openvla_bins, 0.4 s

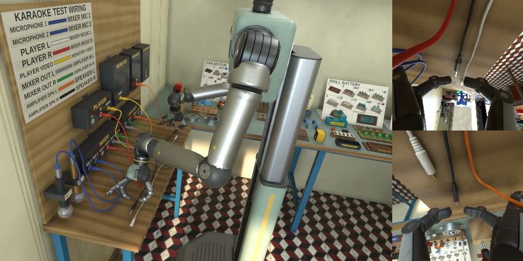R -117 -24 1669, -2 59 81, -93 -30 20, 20, tips 0 -20 129, 23 100 131, 0 18 131, -23 102 129. L -239 272 1085, -18 98 7, 98 19 -3, 21, tips 0 20 129, 23 -102 130, 0 -18 130, -23 -102 129. Base. Camera 821, 9 -87 -48

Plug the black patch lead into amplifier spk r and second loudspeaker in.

128 128 128 128 128 128 41 128 128 128 128 128 128 128 128 128 128 128 128 127 132 131 128 128 128 42 128 128 128 128 128 127 128 128 128 128 128 128 128 128 128
